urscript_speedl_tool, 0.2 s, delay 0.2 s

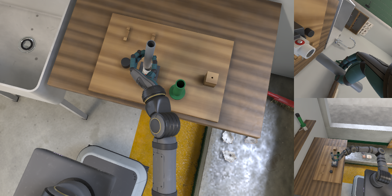R 2 739 299, 31 23 92, -94 -9 34, 21, tips 12 22 104, 20 55 106, 6 56 105. Base. Camera 961, 0 97 23, 100 0 0

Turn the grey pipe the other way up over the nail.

speedl(in_tool([0.001, -0.001, 0.003, -0.11, 0.37, 0.59]), a=5)
rq_move(236)
set_thumb([0.000, 0.000, 0.000])
set_index([0.000, 0.000, 0.000])
set_middle([0.000, 0.000, 0.000])
set_base([0.000, 0.000, 0.00])
